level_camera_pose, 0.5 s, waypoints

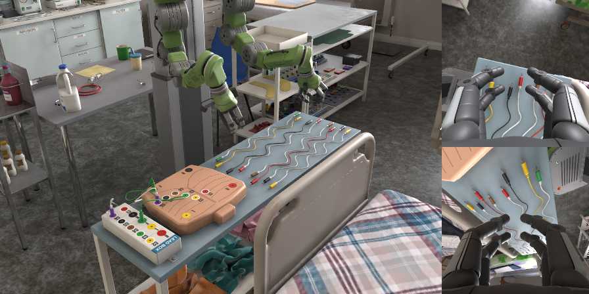R 27 685 1410, 31 94 13, -37 0 93, 17, tips 18 -17 147, 18 16 147, -18 16 147, -18 -17 147. L 380 744 1786, 32 87 37, 85 -9 -52, 38, tips 18 27 147, 18 -27 146, -18 -27 147, -18 27 147. Base. Camera 855, -2 48 88, 100 3 0
R507671603531594513463500593017t500500500i500500500m500500500r500500500 L595686697532587537585491448038t500500500i500500500m500500500r500500500 B500500500

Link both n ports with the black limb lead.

R507671602531594513463500593017 L587697688561543567575498434038
